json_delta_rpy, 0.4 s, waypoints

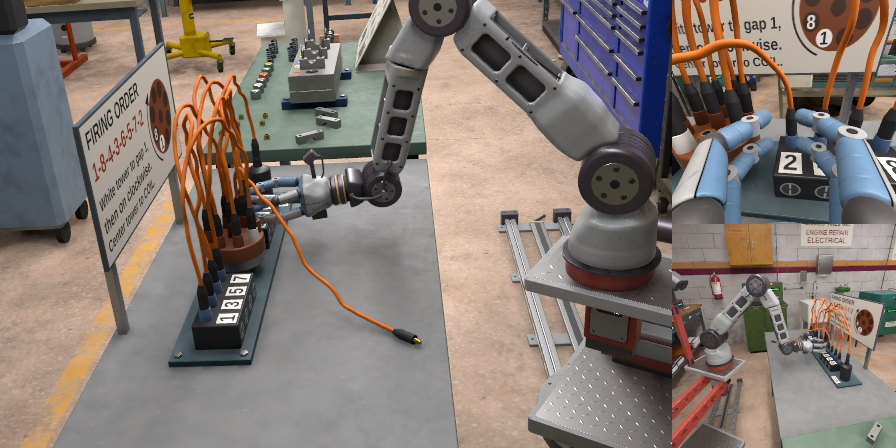R 575 -624 109, 60 -79 -9, -80 -61 0, 26, tips 18 -21 146, 18 20 146, -18 21 146, -18 -21 147. Base. Camera 1684 407 773, -72 -54 -43, -57 82 -8

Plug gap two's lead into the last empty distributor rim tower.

{"arm": {"position": {"x": -4.5, "y": 87.5, "z": 6.0}, "rotation": {"roll": 23.6, "pitch": -4.9, "yaw": 6.3}, "thumb": {"thumb_x": 0.0, "thumb_y": 0.4, "thumb_z": -0.2}, "index": {"index_x": 0.0, "index_y": 0.4, "index_z": 0.3}, "middle": {"middle_x": 0.0, "middle_y": -0.4, "middle_z": 0.2}, "ring": {"ring_x": 0.0, "ring_y": 0.1, "ring_z": 0.2}}, "base": {"forward": -0.2, "left": -0.1, "turn_left": 0.0}}
